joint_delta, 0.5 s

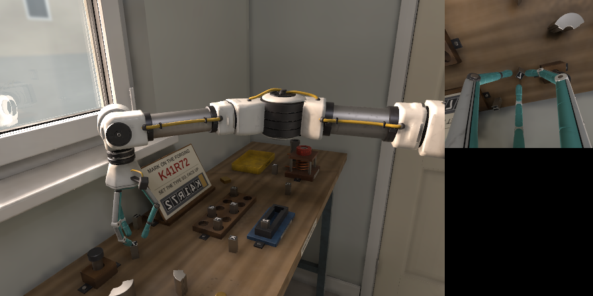R joints 98 -4 -92 47 94 -90 4, 733 74 61, 1 0 -100, 68 73 1, 35, tips 0 -24 200, 20 12 199, -21 12 199. Torso joints 290. Base. Camera 211 502 499, 48 -81 -32, -87 -50 -4

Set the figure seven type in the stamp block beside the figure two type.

R488497496497493507500499t500501500i499500500m501500500
